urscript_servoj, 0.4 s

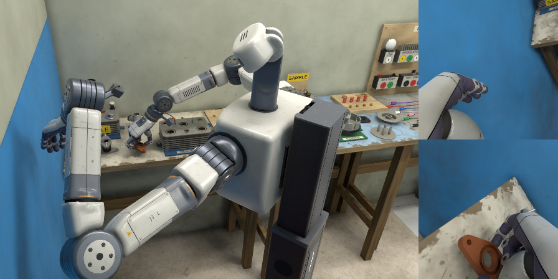R joints 92 33 -112 87 95 -31 -19, 618 -78 24, 16 -7 -99, 38 92 0, 25, tips 16 20 106, 16 74 107, 7 45 63, -10 43 56, -22 42 51. L joints 25 82 27 126 93 -105 32, 366 389 339, 0 0 -100, -100 4 0, 96, tips 15 12 123, 21 -106 124, 4 -106 125, -13 -107 122, -28 -104 102. Torso joints 651. Base. Camera -361 863 879, 48 -71 -52, -82 -58 3
servoj([1.6011, 0.5737, -1.9555, 1.5143, 1.6543, -0.5428, -0.3337]) # right
rq_move(189) # right
set_thumb([0.016, 0.020, 0.106]) # right
set_index([0.016, 0.074, 0.107]) # right
set_middle([0.007, 0.045, 0.063]) # right
set_ring([-0.010, 0.043, 0.056]) # right
set_little([-0.022, 0.042, 0.051]) # right
servoj([0.4278, 1.4261, 0.4666, 2.2031, 1.6247, -1.8355, 0.5626]) # left
rq_move(0) # left
set_thumb([0.015, 0.012, 0.123]) # left
set_index([0.021, -0.106, 0.124]) # left
set_middle([0.004, -0.106, 0.125]) # left
set_ring([-0.013, -0.107, 0.122]) # left
set_little([-0.028, -0.104, 0.102]) # left
set_torso([0.651])
set_base([0.000, 0.000, 0.0000])

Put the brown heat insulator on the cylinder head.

servoj([1.6909, 0.5819, -2.0174, 1.5957, 1.4609, -0.5368, 0.0744]) # right
rq_move(230) # right
set_thumb([0.017, 0.028, 0.104]) # right
set_index([0.017, 0.067, 0.105]) # right
set_ring([-0.011, 0.042, 0.056]) # right
set_little([-0.021, 0.041, 0.052]) # right
servoj([0.4206, 1.4021, 0.4760, 2.2135, 1.6089, -1.8498, 0.5617]) # left
set_torso([0.655])
set_base([0.000, 0.000, -0.0001])
